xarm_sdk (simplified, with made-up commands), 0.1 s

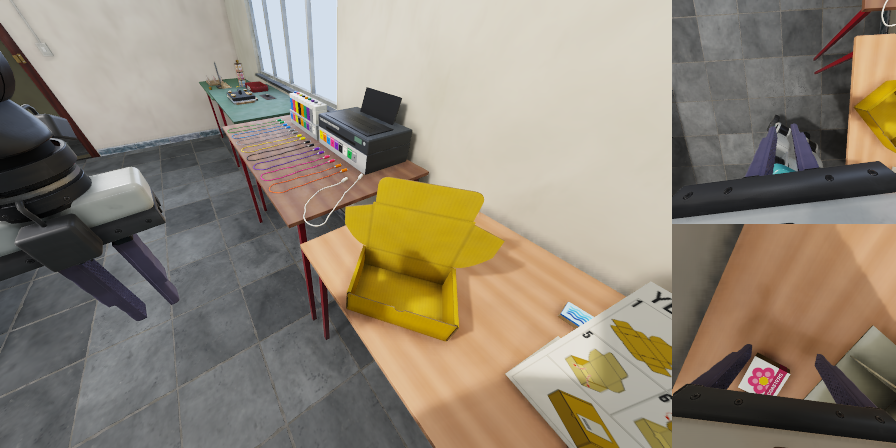R 224 -765 75, 0 0 -100, -83 56 0, 117. L 295 249 302, 0 0 -100, 63 -77 0, 26. Base. Camera 153 3 575, 74 3 -67, 4 -100 0
right.set_servo_cartesian([223.8, -765.4, 75.3, -179.7, 0.0, -124.1])
right.set_gripper_position(776)
left.set_servo_cartesian([294.5, 249.1, 302.4, -180.0, 0.0, 39.2])
left.set_gripper_position(175)
base.move(0.0, 0.0, 0.0)

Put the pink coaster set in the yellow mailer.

right.set_servo_cartesian([246.3, -750.8, 80.6, -179.8, -0.1, -129.9])
left.set_servo_cartesian([294.7, 249.2, 302.3, -180.0, 0.1, 39.2])
